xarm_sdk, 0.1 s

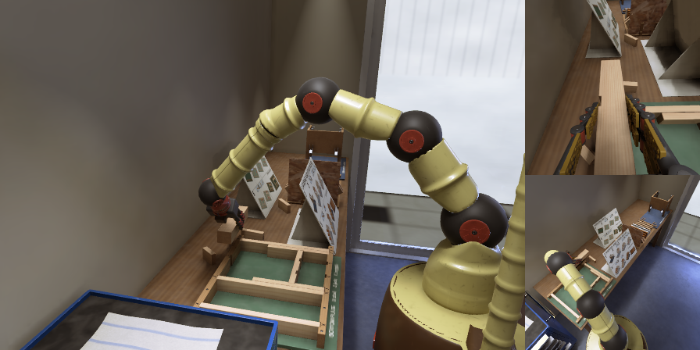R 759 -171 942, 20 -72 -66, -96 -27 0, 49. Base. Camera 103 880 1506, 44 -85 -30, -89 -46 2
arm.set_servo_cartesian([758.6, -171.0, 942.2, 180.0, -48.5, -74.1])
arm.set_gripper_position(314)
base.move(0.0, 0.0, 0.0)

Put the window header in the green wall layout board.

arm.set_servo_cartesian([712.0, -139.6, 942.8, 179.4, -48.2, -74.2])
arm.set_gripper_position(246)
base.move(-0.1, 0.2, 0.0)
